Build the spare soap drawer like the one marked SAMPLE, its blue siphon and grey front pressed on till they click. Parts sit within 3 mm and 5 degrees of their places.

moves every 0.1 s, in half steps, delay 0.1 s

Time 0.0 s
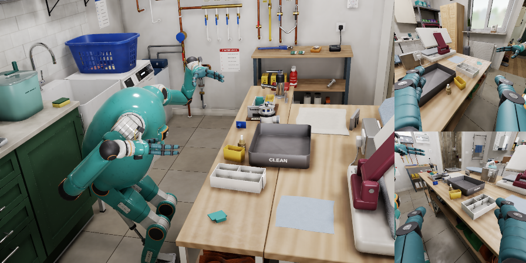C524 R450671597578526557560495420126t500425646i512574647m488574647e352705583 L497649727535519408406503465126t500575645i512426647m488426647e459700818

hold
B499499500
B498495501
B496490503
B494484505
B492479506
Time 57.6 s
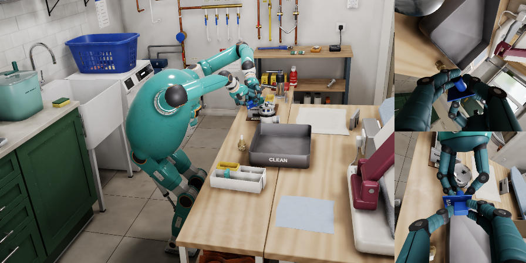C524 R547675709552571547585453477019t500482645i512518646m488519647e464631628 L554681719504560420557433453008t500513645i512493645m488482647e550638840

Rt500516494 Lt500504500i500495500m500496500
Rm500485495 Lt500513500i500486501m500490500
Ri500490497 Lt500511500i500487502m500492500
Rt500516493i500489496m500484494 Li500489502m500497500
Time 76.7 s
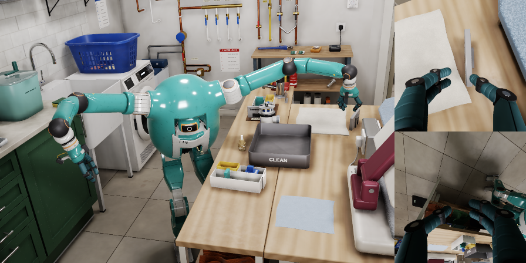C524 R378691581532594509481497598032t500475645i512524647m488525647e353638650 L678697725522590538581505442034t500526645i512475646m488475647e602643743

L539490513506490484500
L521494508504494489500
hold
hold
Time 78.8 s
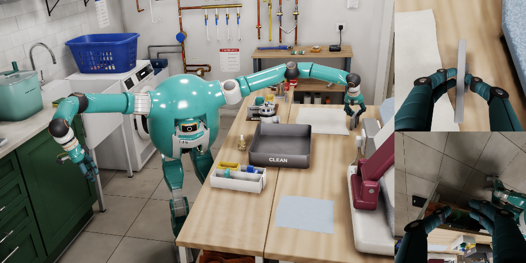C524 R378691581532594509481497598032t500475645i512524647m488525647e353638650 L686709731525589537584500445011t500515645i512487646m488487647e603647739

L494444496500502500500m500517492
L479426483500506500500m500516493
L464420468500514500500
L445432450500524500500e485478550
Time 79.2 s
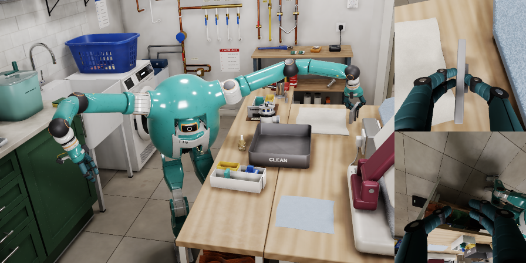C524 R378691581532594509481497598032t500475645i512524647m488525647e353638650 L680693726528589535579500439010t500514645i512487646m488487646e601642744

L430450437500534500500
L424468429500544500500
L421480428500550500500
L419488427501552502500
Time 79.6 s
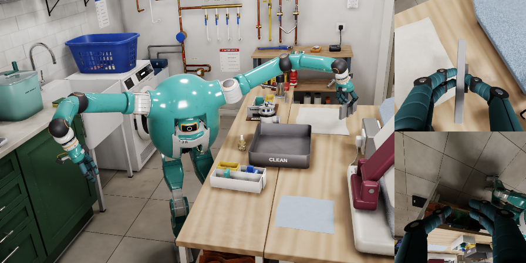C524 R378691581532594509481497598032t500475645i512524647m488525647e353638650 L666687712537589526559499419010t500514645i512487646m488487646e597639755

L418492425501554502500e491498524
L420496424501554502500e494502516
L420496424499552503500e496502511
L420496424499552503500e499502503
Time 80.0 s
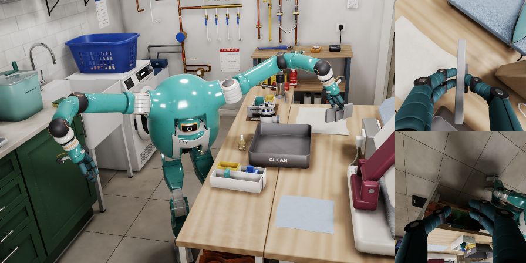C524 R378691581532594509481497598032t500475645i512524647m488525647e353638650 L649685695544589510523500403010t500514645i512487646m488487646e596639759

L421494426500552500500e503504497
L421494426500552500500
L421494426500552500500
L421496426501552502500
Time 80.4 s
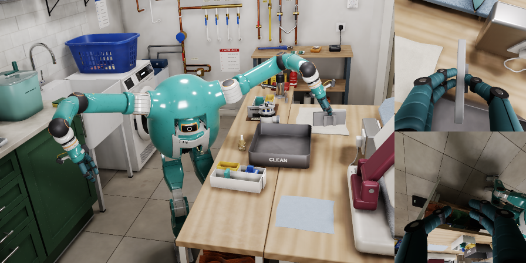C524 R378691581532594509481497598032t500475645i512524647m488525647e353638650 L632684679545589493484500401010t500514645i512487646m488487646e597639757

L422494425501552502500
L422494425498552501500
L422494425498552501500
L423494427500552500500
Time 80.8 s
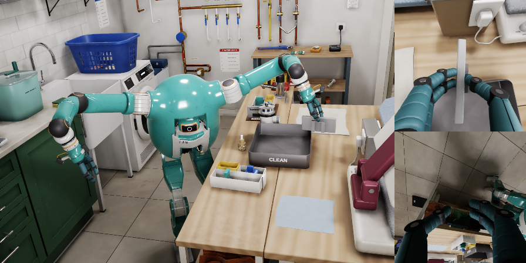C524 R378691581532594509481497598032t500475645i512524647m488525647e353638650 L615683662538589477448500415010t500514645i512487646m488487646e599640750

L422494425500552500500
L422494425501554502500
L422492425501554502500
L424494424498552501500
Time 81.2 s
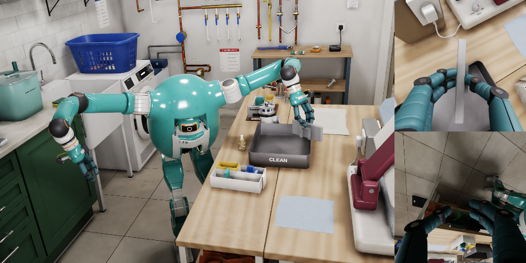C524 R378691581532594509481497598032t500475645i512524647m488525647e353638650 L598682646526590465419500442010t500514645i512487646m488487646e602641738

L424494424498552501500
L424494424500552500500e501504429
L422494425500552500500e495498425
L424492424498552501500e491504423
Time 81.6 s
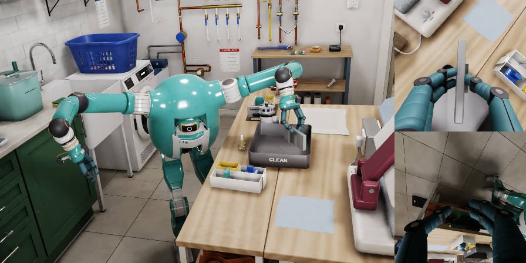C524 R378691581532594509481497598032t500475645i512524647m488525647e353638650 L581680629510590458403500477010t500514645i512487646m488487646e602642722

L424494424498552501500e488510420
L424498424500552500500e483508418
L423502423499550498500e477510414
L424510424497544499500
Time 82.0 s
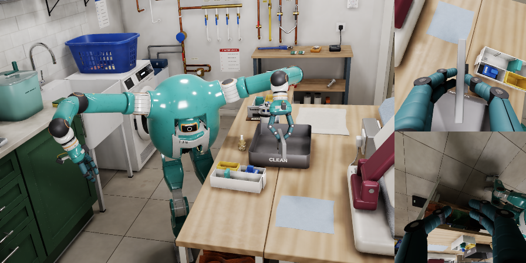C524 R378691581532594509481497598032t500475645i512524647m488525647e353638650 L564680612494590457401500515010t500514645i512487646m488487646e598644704

L429522429498538501500
L441538441500526500500
L457552458500516500500
L479554477
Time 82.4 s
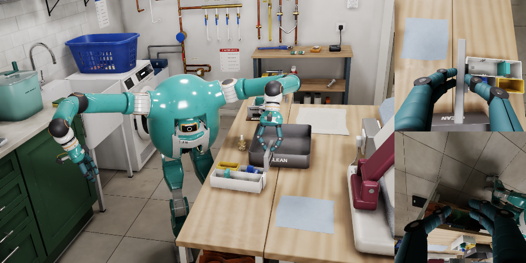C524 R378691581532594509481497598032t500475645i512524647m488525647e353638650 L551688599485590460407500536010t500514645i512487646m488487646e592649689

L494546492
L500526500
L500508500498500501500
hold
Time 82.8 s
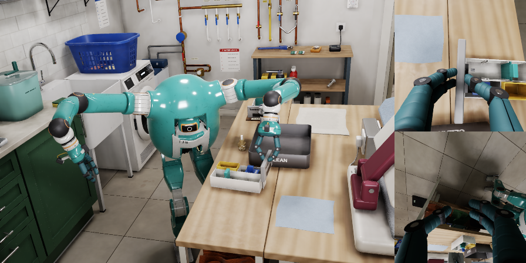C524 R378691581532594509481497598032t500475645i512524647m488525647e353638650 L550694598484590459407500537010t500514645i512487646m488487646e593652688

hold
hold
L501504502
L501508502503500501500
L500510500
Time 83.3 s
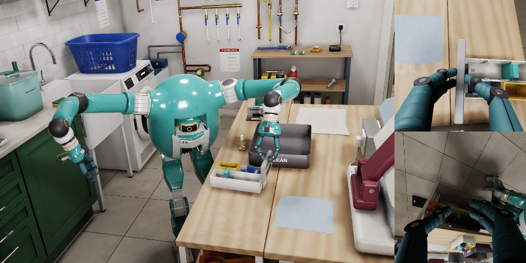C524 R378691581532594509481497598032t500475645i512524647m488525647e353638650 L550695598484590460407500537010t500514645i512487646m488487646e593652689

L500510500503502501500
L500512500
L500512500
L500512500
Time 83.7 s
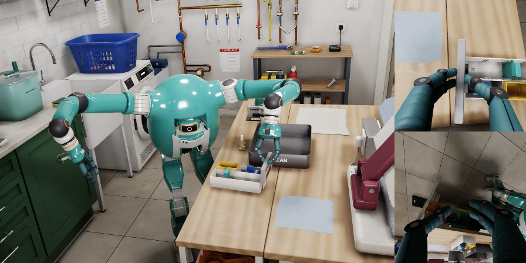C524 R378691581532594509481497598032t500475645i512524647m488525647e353638650 L550698598483590461407499538010t500514645i512487646m488487646e593653688

L500512500
L500508500
hold
hold
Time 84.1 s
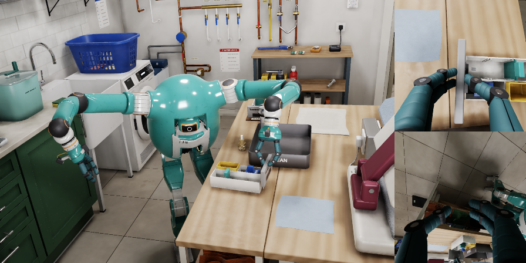C524 R378691581532594509481497598032t500475645i512524647m488525647e353638650 L550700598483590461407499538010t500514645i512487646m488487646e593654688

L500514500
L500528500
L500536500
L500536500e503506503
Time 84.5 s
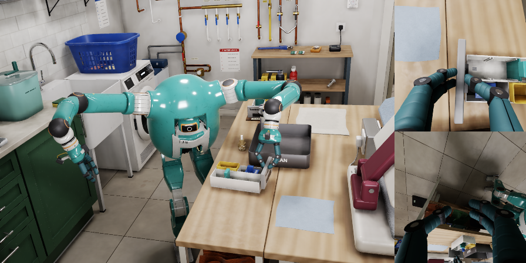C524 R378691581532594509481497598032t500475645i512524647m488525647e353638650 L550704598483590461407499538010t500514645i512487646m488487646e593656688

L500532500
L500526500
L500520500
L501518502
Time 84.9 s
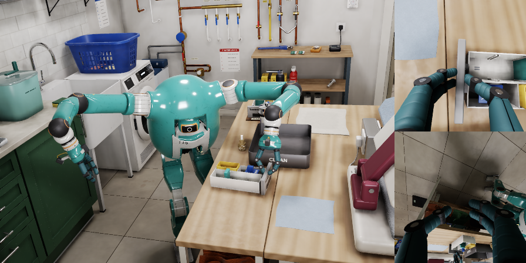C524 R378691581532594509481497598032t500475645i512524647m488525647e353639650 L550710598483590461407499538010t500514645i512487646m488487646e593657688

L503518501
L502522499
hold
hold
hold
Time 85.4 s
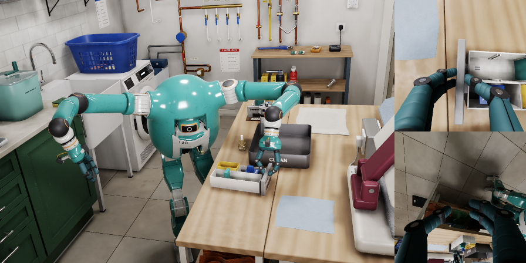C524 R377691581532594509481497598032t500475645i512524647m488525647e353639650 L550710598482590460407499538010t500514645i512487646m488487646e594658689

L502506499
L500496500
L500494500
hold
hold
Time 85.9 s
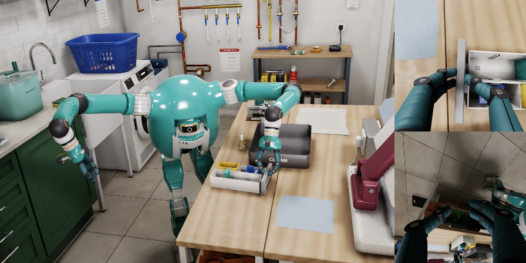C524 R378691581532594509481497598032t500475645i512524647m488525647e353639650 L550710598483590461407499538010t500514645i512487646m488487646e593657688

hold
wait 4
L501496502
hold
hold
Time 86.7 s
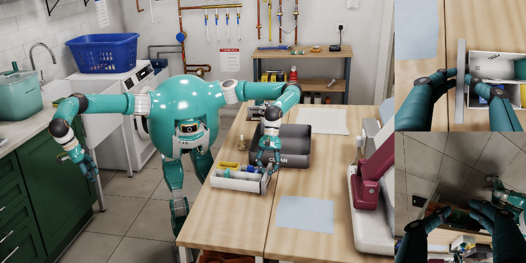C524 R378691581532594509481497598032t500475645i512524647m488525647e353639650 L550710599483590461407499538010t500514645i512487646m488487646e594657689

L500500500
hold
L500502500t500489495i500508497m500508497
L500504500t500500501i500501500m500501500
Lt500502500i500499500m500499500
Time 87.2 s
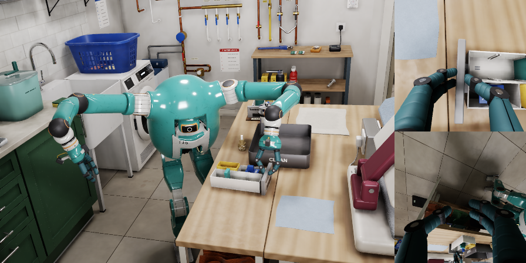C524 R378691581532594509481497598032t500475645i512524647m488525647e353639650 L550710598483590461407499538012t500515645i512487646m488486646e594657689

Lt500503500i500497500m500497500
L498490501t500500499i500500499m500500499
L498472501t500501500i500499500m500499500
L498450510496496495500t500509500i500490500m500490500
